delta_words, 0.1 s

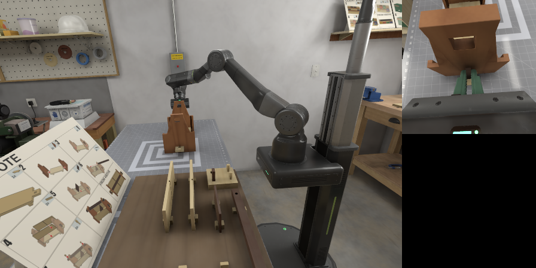R -139 374 1173, 3 78 -63, -100 0 -6, 9. Base. Camera 453, -2 38 93, 100 5 0

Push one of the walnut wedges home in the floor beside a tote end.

R down 6 near 1 tipaway 0 close 9
